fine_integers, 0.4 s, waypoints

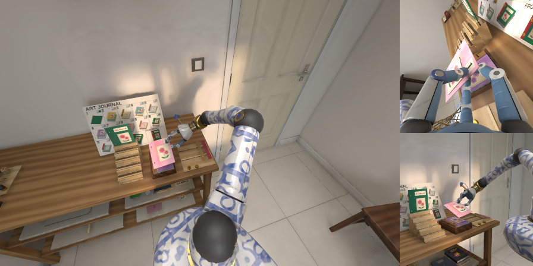R 555 -142 969, 35 82 -45, 14 -52 -84, 8, tips 0 -4 142, 13 8 147, -14 9 147. Base. Camera 2 98 1601, 55 -46 -70, -65 -76 0
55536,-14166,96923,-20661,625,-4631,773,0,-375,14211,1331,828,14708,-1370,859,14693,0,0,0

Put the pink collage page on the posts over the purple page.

53602,-18814,92047,-20294,3190,-987,0,0,247,13889,1135,73,14479,-1252,61,14478,1,8,0
